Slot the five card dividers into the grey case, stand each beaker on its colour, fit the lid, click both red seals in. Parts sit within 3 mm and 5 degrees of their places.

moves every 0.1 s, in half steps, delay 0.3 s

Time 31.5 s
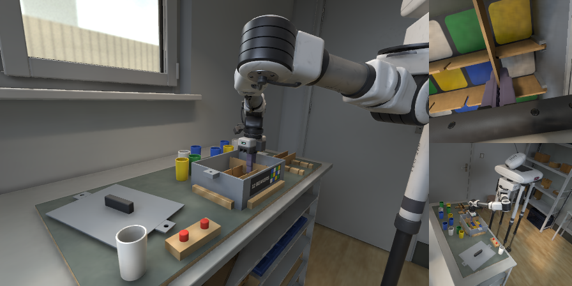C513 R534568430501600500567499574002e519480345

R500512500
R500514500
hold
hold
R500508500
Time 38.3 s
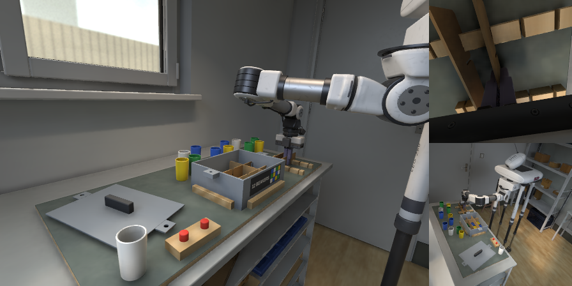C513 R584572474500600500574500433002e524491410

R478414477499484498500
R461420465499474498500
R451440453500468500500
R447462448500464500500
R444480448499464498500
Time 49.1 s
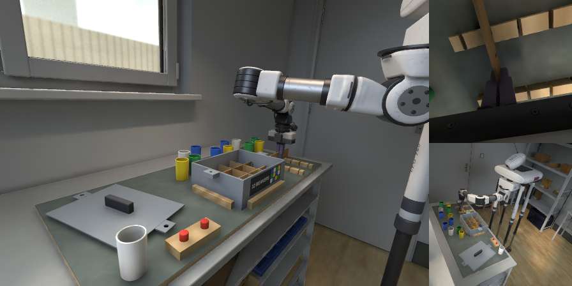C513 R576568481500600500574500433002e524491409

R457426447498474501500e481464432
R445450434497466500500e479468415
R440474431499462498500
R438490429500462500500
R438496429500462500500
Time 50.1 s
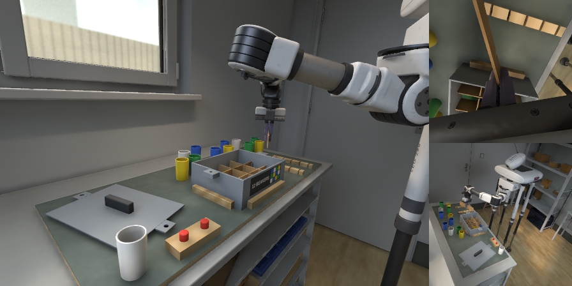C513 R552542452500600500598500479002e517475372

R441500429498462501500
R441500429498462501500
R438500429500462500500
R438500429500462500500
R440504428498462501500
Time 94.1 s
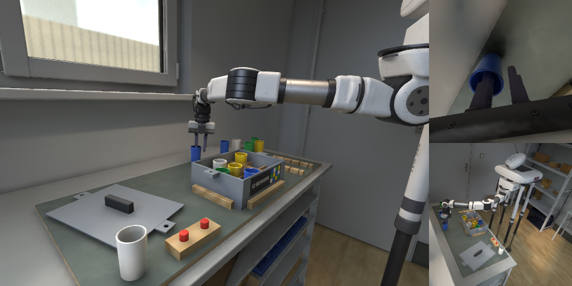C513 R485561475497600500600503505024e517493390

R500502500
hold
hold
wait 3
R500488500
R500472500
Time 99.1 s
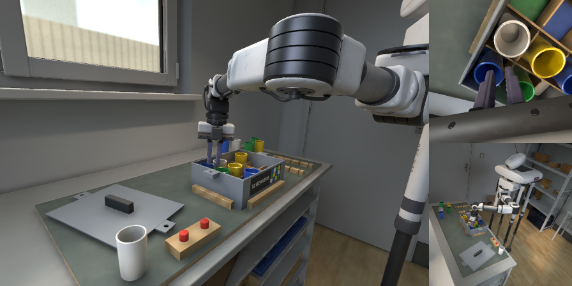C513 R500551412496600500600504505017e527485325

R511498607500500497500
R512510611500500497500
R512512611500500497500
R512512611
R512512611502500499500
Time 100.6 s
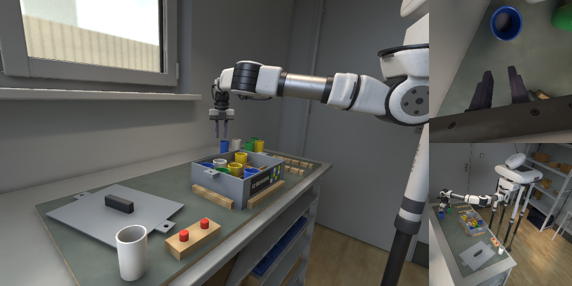C513 R509548494504600500600496505025e522487402

R499506517
R498502504
R497500500
hold
R497502500
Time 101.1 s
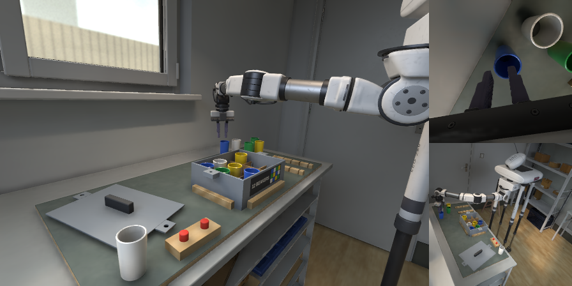C513 R511551508505600500600495505025e531491420

R496510498
R493520498
R493532498
R494542500
R497540500
R500526500500500500476
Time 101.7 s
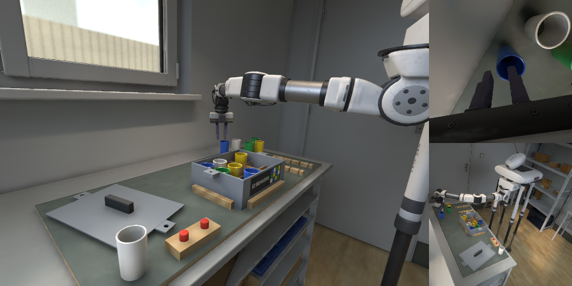C513 R509554507505600500600495505025e531492420

R501512502
R500506500
hold
hold
hold
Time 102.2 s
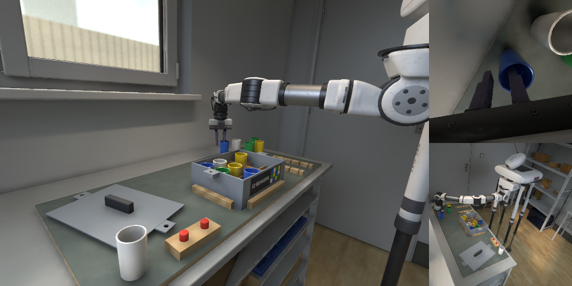C513 R509561507505600500600495505019e531496420

hold
hold
R500486500
R502466499
R503438492
R503416479
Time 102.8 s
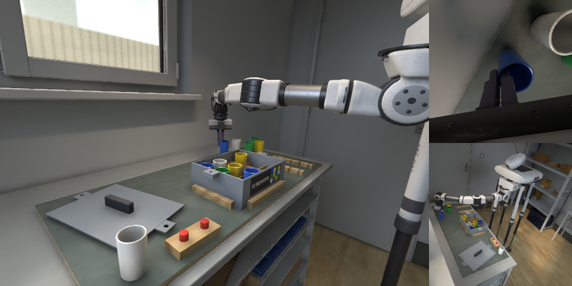C513 R509561507505600500600495505005e531497420

R506414452
R512428426
R515448405
R517466395
R521478389
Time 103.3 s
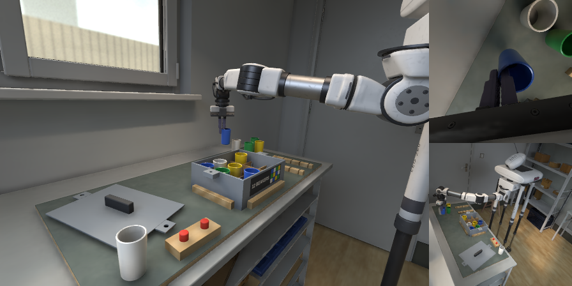C513 R510543500504600500600496505005e527487413

R521484389
R519486388
R519486388
R519486388e499494389
R519486388
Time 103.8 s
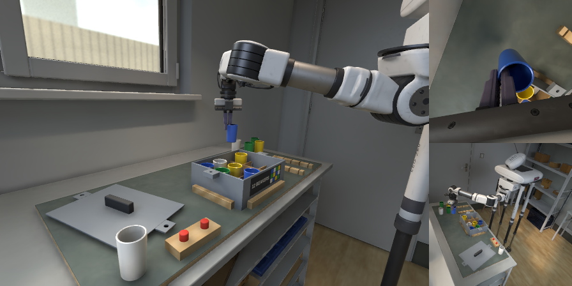C513 R515535471504600500600496505005e518479383

R519490388
R519494391
R519504396
R517514406
R512522437
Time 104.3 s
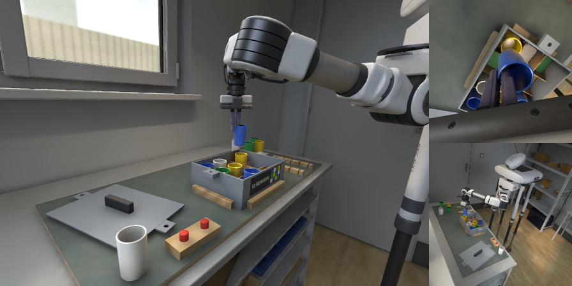C513 R520532441504600500600496505005e518477353

R505526469
R501518492
R499506498
R500500500
hold
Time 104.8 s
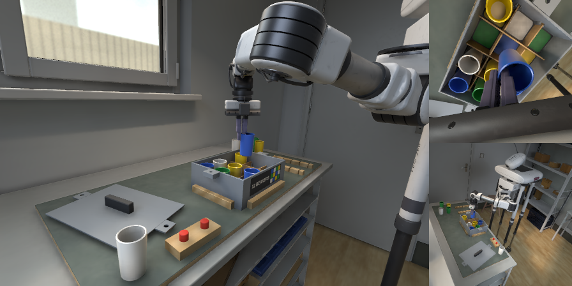C513 R523536424505600500600495505005e524479333

R500502500
R502514499
R503532497
R503562497
R502584499
R501582502
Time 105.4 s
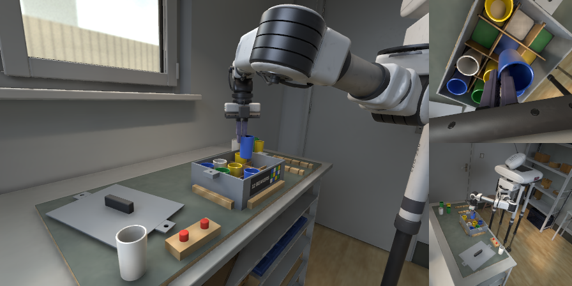C513 R523539423505600500600495505005e524480333

R500566500
R500544500
R500528500500500500511
R500516500
hold
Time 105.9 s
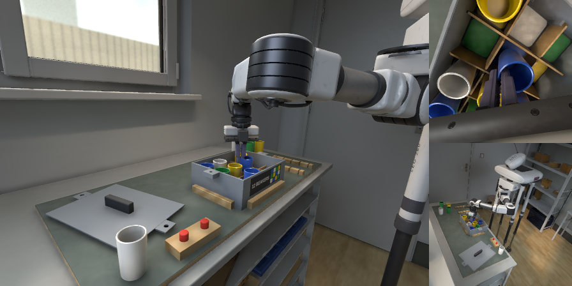C513 R524558423505600500600495505005e522489333

hold
hold
hold
hold
hold
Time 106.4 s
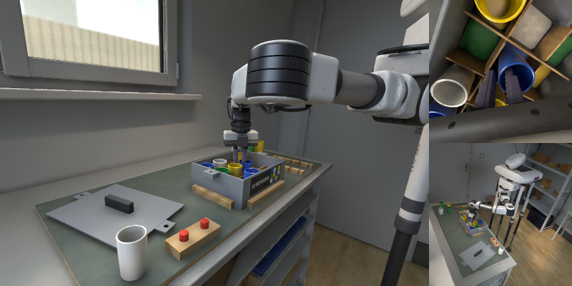C513 R524561423505600500600495505016e522491333

R500486500
R500468500e502494496
R500440503e503478497
R501420513500500500508
R502424538
R502442567
R502472594
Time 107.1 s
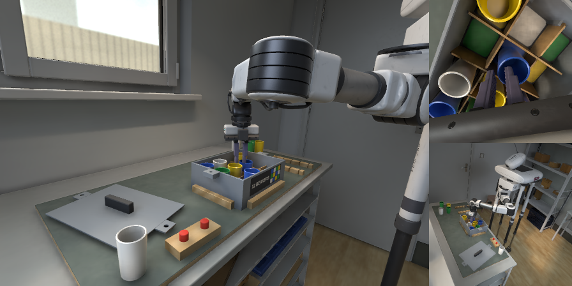C513 R523554423505600500600495505016e522488333

R501496605
R501510611
R501512611
R504512611
R504512611
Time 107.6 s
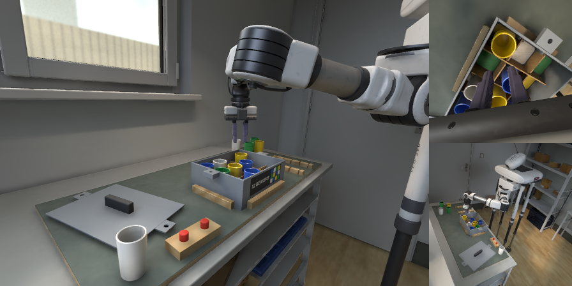C513 R524542443505600500600495505024e517481352

R501512611
R501514611
R502514609
R502512609
R501512611
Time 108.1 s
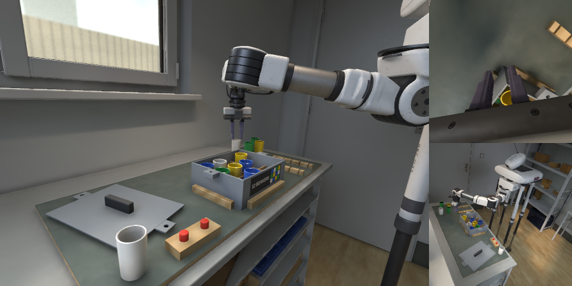C513 R525545473505600499600495505024e517484383

R499514609
R500516603
R501516592
R500514567
R499512541
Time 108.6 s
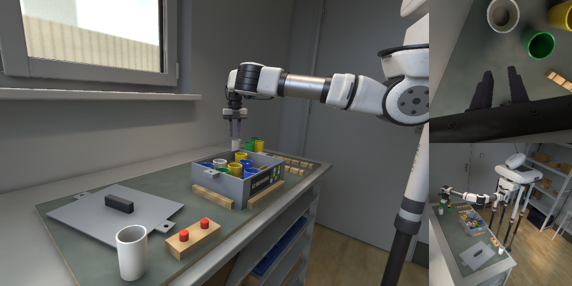C513 R525548503505600499600495505024e526488412

R497508518
hold
hold
hold
R498510501
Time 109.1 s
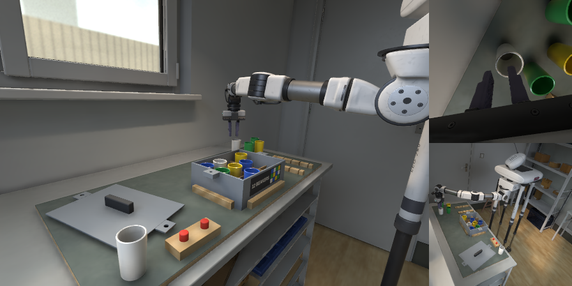C513 R526551518505600500600495505024e538491429

R497522500
R497536500
R498542501
R500538500
R500526500501500502476
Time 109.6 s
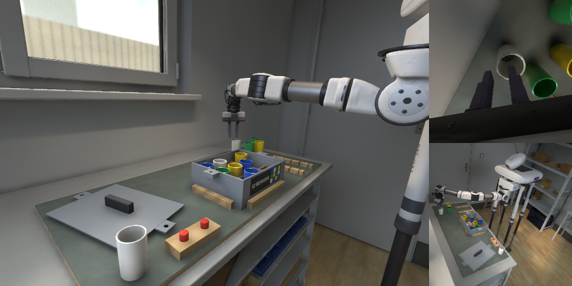C513 R526553518505600500600495505024e538493429

R500512500
R500504500
hold
R500502500
hold
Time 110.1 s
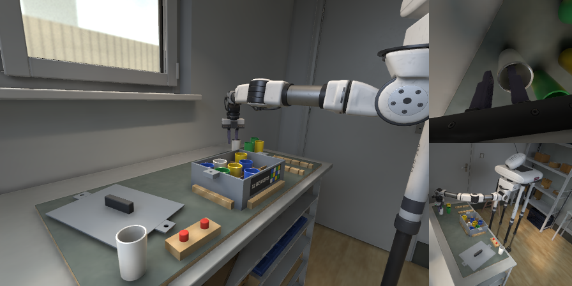C513 R525561518504600500600496505020e538496429

hold
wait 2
R500490500
R500472500
R499442498
R500420494
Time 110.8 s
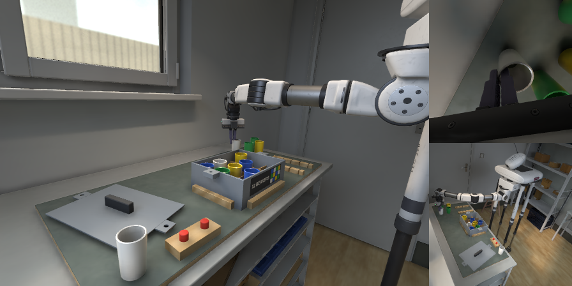C513 R525561518504600500600496505005e538497429

R503408482
R504408465
R506420439
R509442418499500498500
R511466406
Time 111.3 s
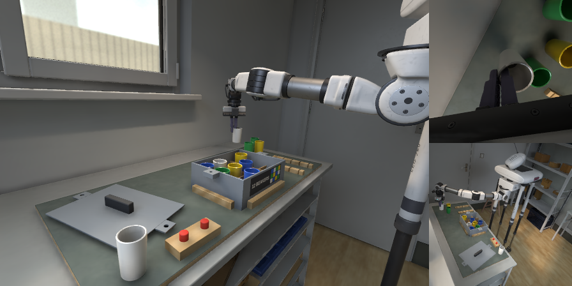C513 R526543516504600501600496505005e536488427

R510486399
R512496394
R512500394e465498398
R512502394
R512502394
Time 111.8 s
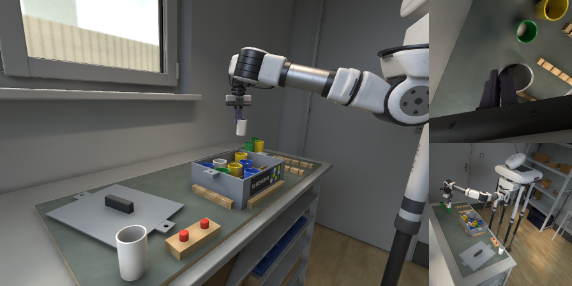C513 R528532492504600501600496505005e524479404

R512502394
R512502394
R512504394
R513508396
R511512403
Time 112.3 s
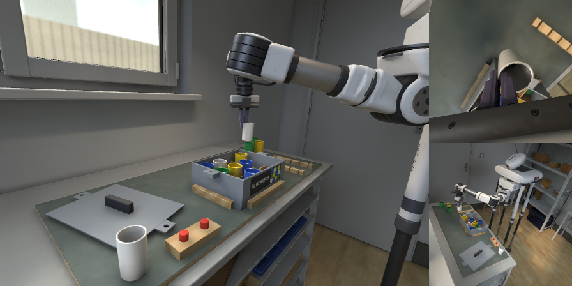C513 R531532463504600500600496505005e517477376

R509516416
R505518442
R505518469
R502512487
hold
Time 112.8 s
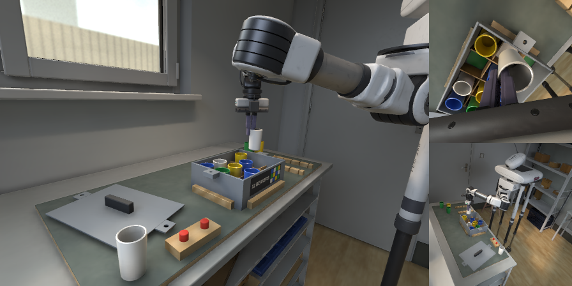C513 R533535438504600500600496505005e519478350

hold
hold
R501514502
R501534502
R500562500
R500582500
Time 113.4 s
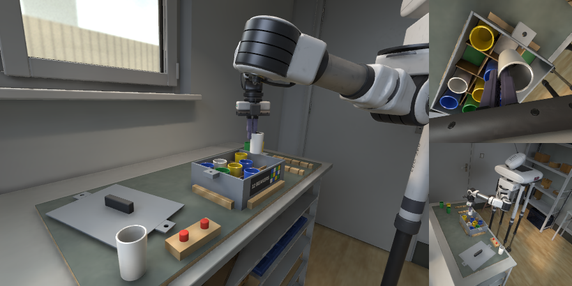C513 R534537435504600500600496505005e519479346

R500580500e493546501
R502564499
R502544499
R500530500500500500511
R500516500
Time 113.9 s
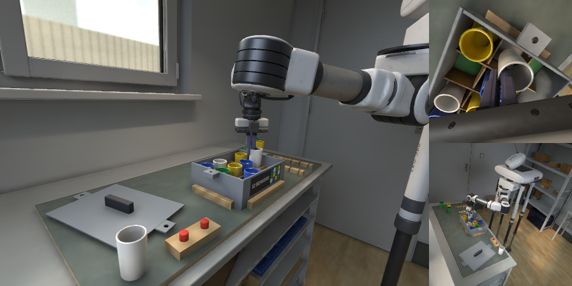C513 R534553435504600500600496505005e518487346

hold
hold
hold
hold
R500500500
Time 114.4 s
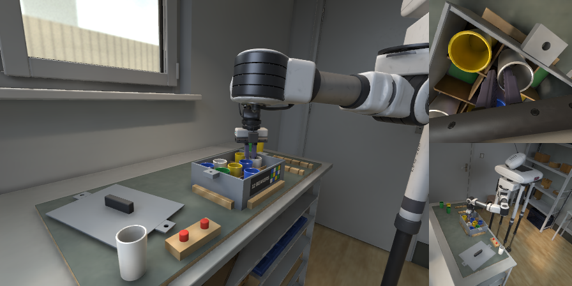C513 R534561435505600500600495505016e517491346

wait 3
R500486500
R501468502
R501442507
R504424520500500500508
R511428549
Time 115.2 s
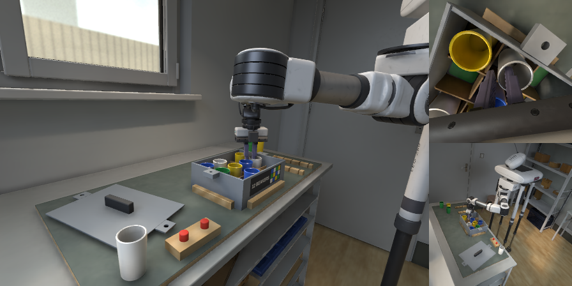C513 R534559435505600500600495505016e517491346

R517446578500500503500
R520470596
R523490602500500503500
R522504605501500504500
R524510607501500504500
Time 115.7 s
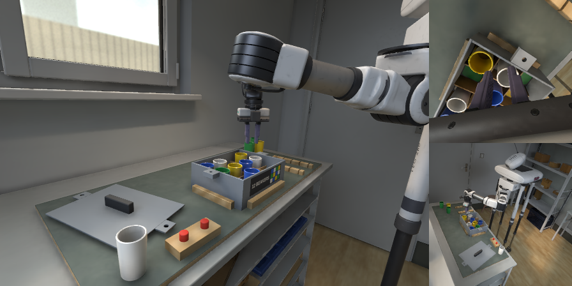C513 R537542448503600500600497505024e517482357

R524512607501500504500
R522514605501500504500
R522514605501500504500
R522516605
R521520598501500504500
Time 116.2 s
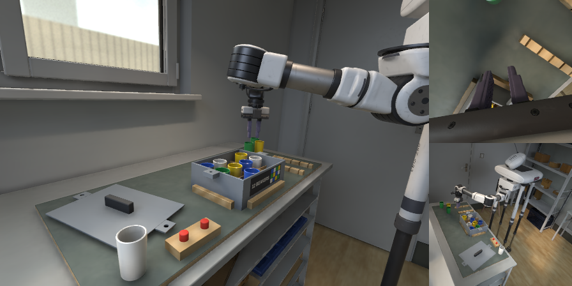C513 R543543477500600500600500505024e518481387

R517524586
R511524559
R506524532501500502500
R501514513
hold
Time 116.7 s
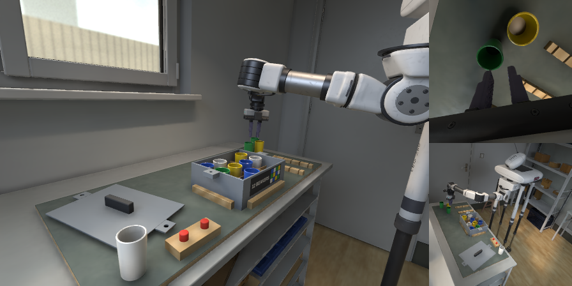C513 R549548502497600499600503505024e527484413

hold
hold
hold
R499510498
R499522498
R499536498
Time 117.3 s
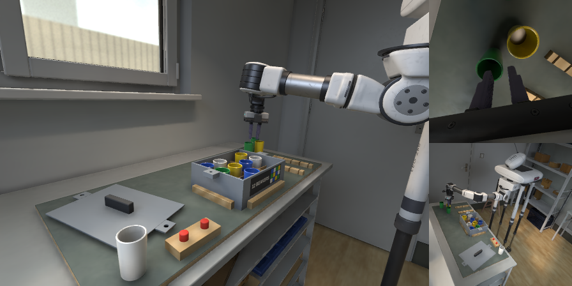C513 R550551505497600500600503505024e530486417

R500544500
R500538500
R498526501e500518503
R500514500e500514503
hold
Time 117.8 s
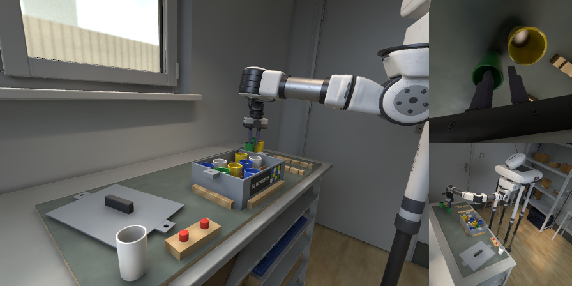C513 R549559505497600500600503505024e529489417

hold
R500498500500500500476
R500500500
hold
hold
hold
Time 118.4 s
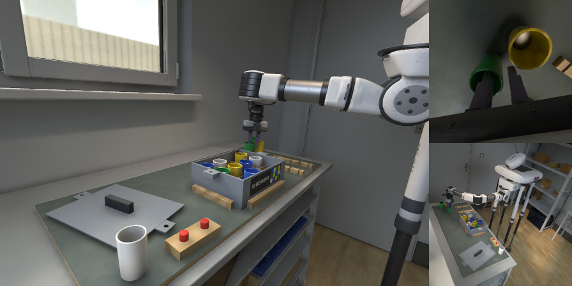C513 R549561505497600500600503505024e529492418

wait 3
R500488500
R499472498
R496446495
R494426487
R487418466
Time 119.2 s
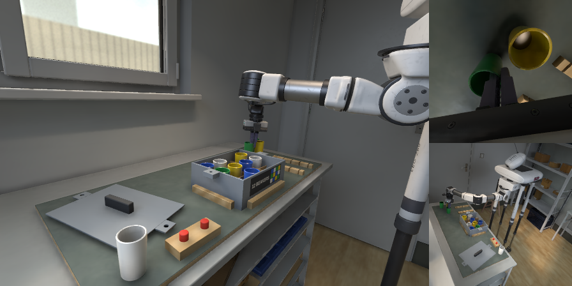C513 R549561505497600500600503505005e529492418

R479426442
R470442423
R465460414
R463474408
R461482404
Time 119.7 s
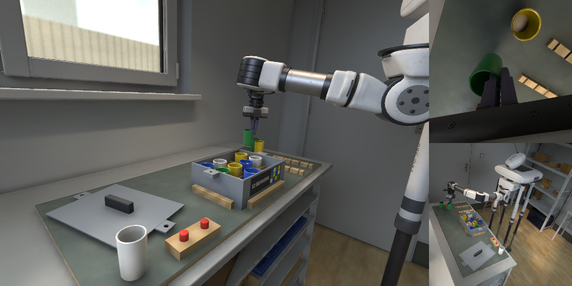C513 R546543497496600500600504505005e526482410

R461484404
R461484404
R461486404e490500400
R461486404
R461490404
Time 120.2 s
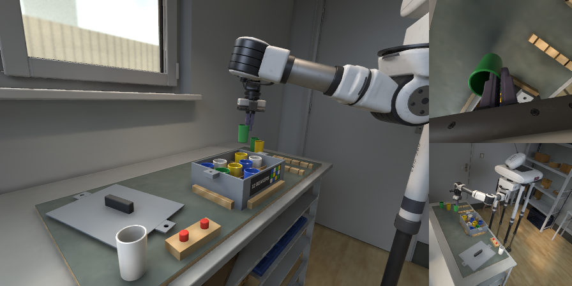C513 R536535473497600500600503505005e518476384

R463494405
R464504412
R468516424
R481522450
R490522477
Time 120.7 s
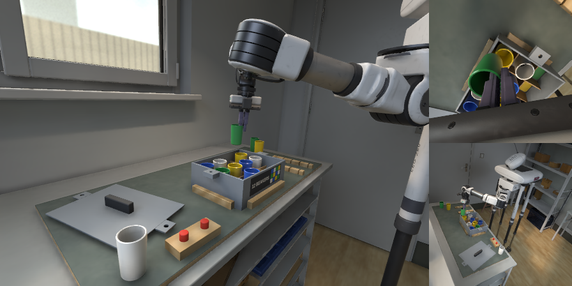C513 R526532446497600500600503505005e518476356

R496516493
R499506498
hold
hold
R500514500
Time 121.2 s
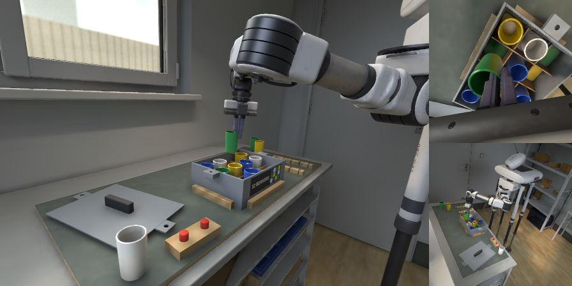C513 R521537435497600500600503505005e520479344

R503532500
R503560500
R502582499
R502580499
R500566500
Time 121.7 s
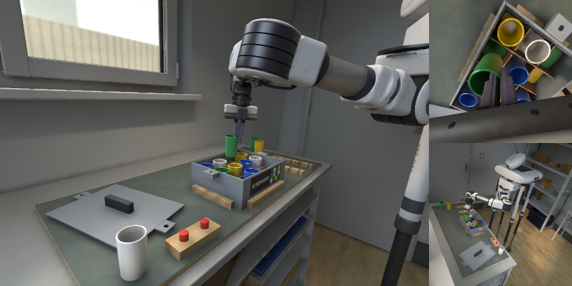C513 R521542435497600500600503505005e519481344

R500546500
R500528500500500500512
R501514502
hold
R500504500
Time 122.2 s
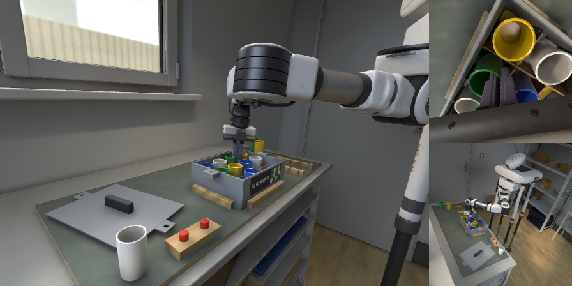C513 R521560435497600500600503505005e518489345

hold
hold
hold
hold
R500486500
R500466500
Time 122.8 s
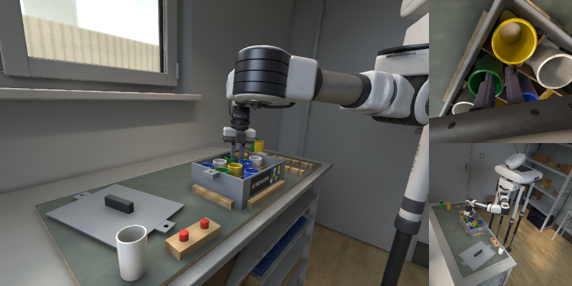C513 R521561435497600500600503505017e518490345

R501438504e503474500
R505418512500500500508e502466509
R517424538
R528444566500500497500
R538476589
